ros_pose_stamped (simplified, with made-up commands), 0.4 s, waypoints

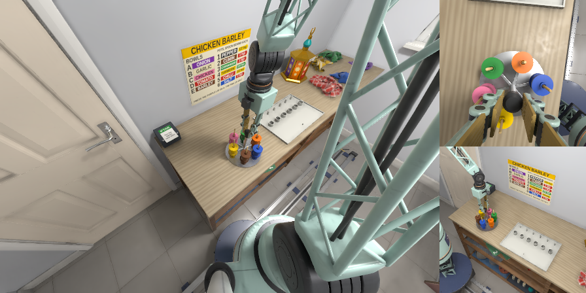R 524 32 193, 0 0 -100, -84 -54 0, 33. Base. Camera 52 205 736, 58 -4 -81, -7 -100 0
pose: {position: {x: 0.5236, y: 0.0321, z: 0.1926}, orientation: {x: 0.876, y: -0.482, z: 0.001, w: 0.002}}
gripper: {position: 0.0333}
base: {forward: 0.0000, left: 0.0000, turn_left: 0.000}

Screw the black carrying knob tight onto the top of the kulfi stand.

pose: {position: {x: 0.5235, y: 0.0320, z: 0.1906}, orientation: {x: 0.668, y: -0.744, z: 0.001, w: 0.002}}
gripper: {position: 0.0238}
base: {forward: 0.0001, left: -0.0001, turn_left: 0.000}
